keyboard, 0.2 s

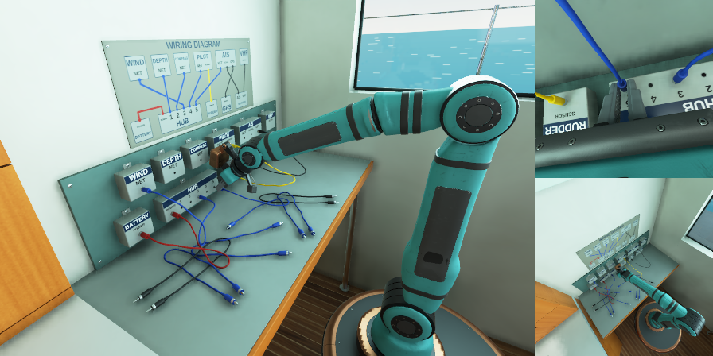R -186 462 888, -61 70 36, -51 0 -86, 11. Camera 531, -2 44 90, 100 4 0

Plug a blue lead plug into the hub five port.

> a5 w2 x11
